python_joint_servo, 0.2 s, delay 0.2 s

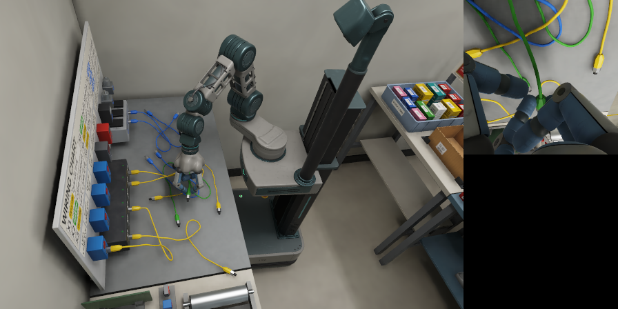R joints 51 -92 12 121 -16 31 -76, 403 186 921, 4 34 -94, -61 75 25, 33, tips 0 -31 128, -24 0 98, 0 21 155, -21 0 155. Torso joints 571. Base. Camera 414 835 1916, -15 -62 -77, -99 12 10
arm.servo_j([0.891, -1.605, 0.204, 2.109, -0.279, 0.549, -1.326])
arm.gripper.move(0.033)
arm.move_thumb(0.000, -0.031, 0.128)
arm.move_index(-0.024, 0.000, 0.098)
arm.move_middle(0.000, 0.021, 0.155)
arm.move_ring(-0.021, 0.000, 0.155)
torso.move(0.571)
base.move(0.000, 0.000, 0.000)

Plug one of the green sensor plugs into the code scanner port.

arm.servo_j([0.901, -1.625, 0.055, 2.105, -0.156, 0.687, -1.082])
arm.gripper.move(0.018)
arm.move_index(-0.023, 0.000, 0.098)
arm.move_middle(0.000, 0.010, 0.149)
arm.move_ring(-0.010, 0.000, 0.149)
